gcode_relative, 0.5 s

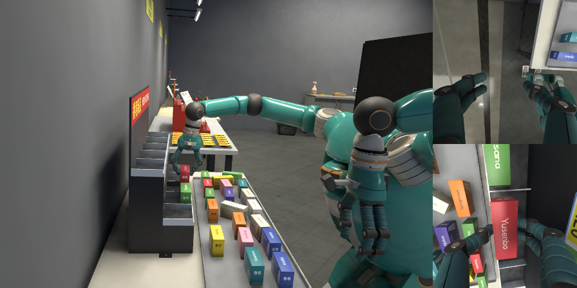R 610 -282 898, 11 0 -99, 99 0 11, 31, tips 0 -25 145, 12 24 146, -12 23 147. L 302 437 992, 0 0 -100, 1 -100 0, 62, tips 0 40 145, 12 -39 146, -12 -39 146. Base. Camera 638 997 1293, -11 -97 -21, -99 10 6

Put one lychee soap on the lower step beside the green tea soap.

T1 G91 G1 X-1.6 Y4.0 Z-28.4 A-0.4 B0.9 C0.9 S17.0
T1 M100 (thumb) 0.0 -2.6 1.3
T1 M100 (index) 0.0 3.0 0.7
T1 M100 (middle) 0.0 1.2 1.2
T2 G91 G1 X0.0 Y0.0 Z0.0 A0.0 B0.0 C0.0 S61.7
